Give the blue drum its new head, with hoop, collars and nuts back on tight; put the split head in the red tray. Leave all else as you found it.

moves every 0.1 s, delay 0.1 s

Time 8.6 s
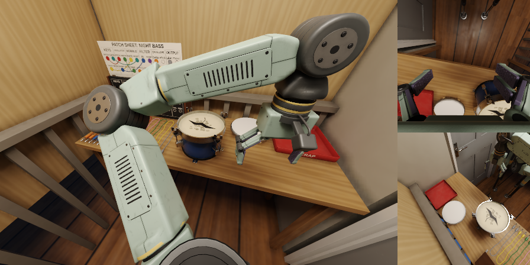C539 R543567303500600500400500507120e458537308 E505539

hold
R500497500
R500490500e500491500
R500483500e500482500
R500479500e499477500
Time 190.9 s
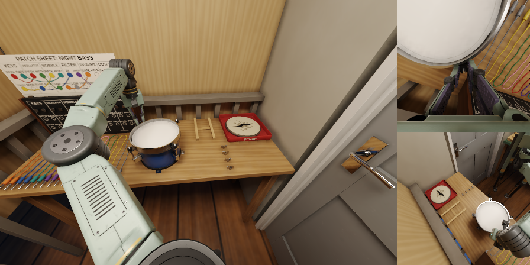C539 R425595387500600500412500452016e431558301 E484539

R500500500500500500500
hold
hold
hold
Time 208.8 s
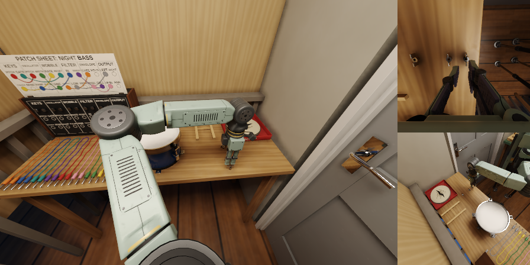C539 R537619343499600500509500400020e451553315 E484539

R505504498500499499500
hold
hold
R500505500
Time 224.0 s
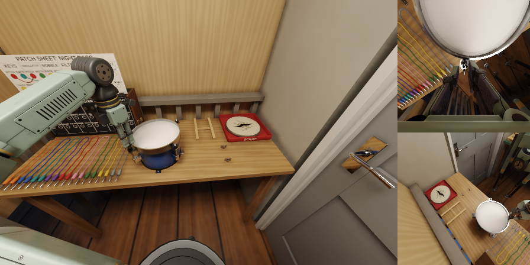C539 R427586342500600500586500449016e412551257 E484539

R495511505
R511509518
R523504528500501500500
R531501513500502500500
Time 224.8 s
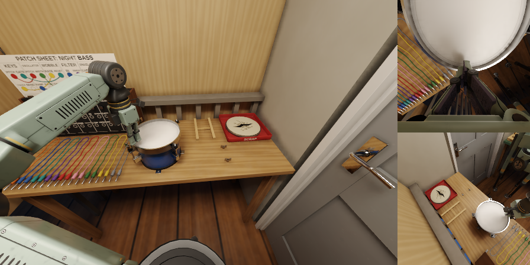C539 R436589341499600501585501447000e412551255 E484539

R466500479499501499500e497500474
R463501498499502500500e501494489
R470501514e503493507
R488500524500502500500e504495520
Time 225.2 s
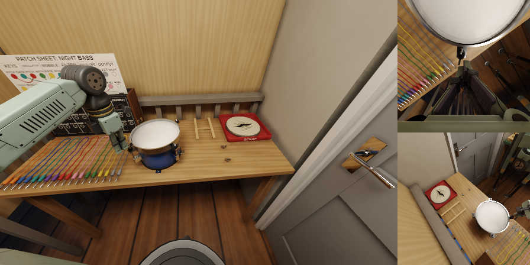C539 R424589335500600500583500445000e411551250 E484539

R507500527
R523500532
R531500533500501501500
R532500512500502501500
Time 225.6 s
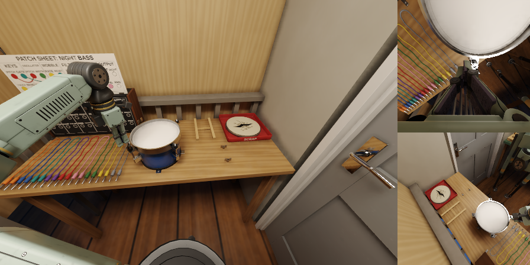C539 R428589347500600500583500444000e414549262 E484539

R528500484501502500500
R514499464501502500500
R497500459
R477501467499501499500
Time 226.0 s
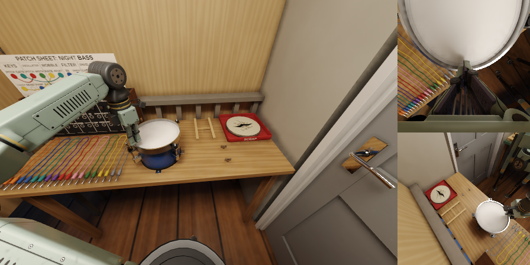C539 R436589341499600500581501441000e413548254 E484539

R465501481499501499500
R464500501500502500500
R471500516
R490501524500501500500
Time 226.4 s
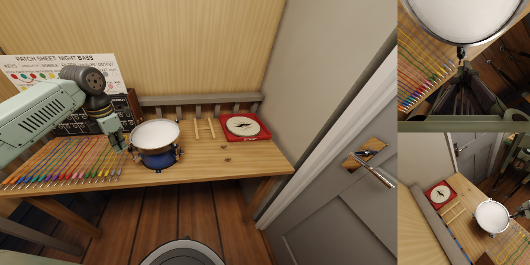C539 R424589336500600500579500439000e411551250 E484539

R509501527500501500500
R525500531500502501500
R533500532500502501500
R533500510500502500500
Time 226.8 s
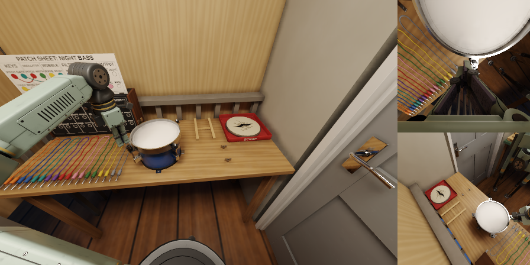C539 R430589349500600500578500438000e414550263 E484539

R527500482
R512500462501501500500
R494500460500502500500
R474500470
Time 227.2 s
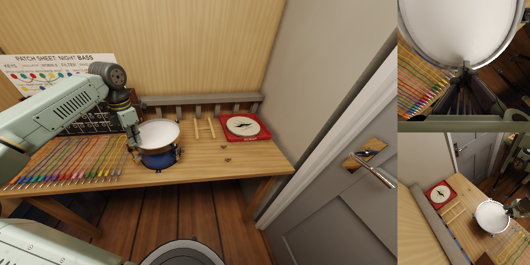C539 R436590340499600500577501436000e412550253 E484539

R463500484499501499500
R464500503500501500500
R473501518500502500500
R493501525
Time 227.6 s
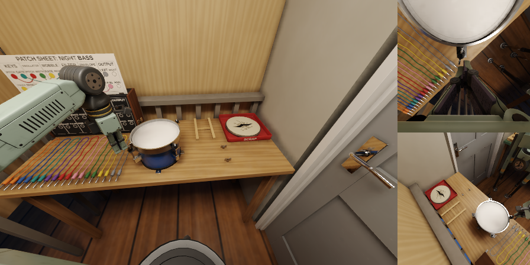C539 R423589336500600500576500434000e411552251 E484539

R511501527500502501500
R526500529
R534500530
R533500507500501500500
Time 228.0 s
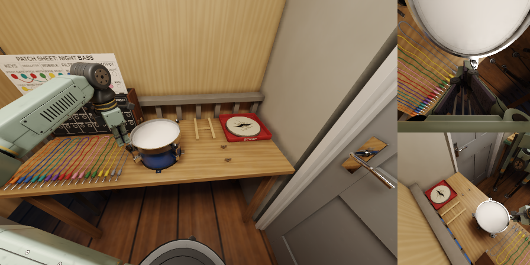C539 R430590349500600500574500433000e414551263 E484539

R525500480500502500500
R509499462501502500500
R491500461500502500500
R472501472
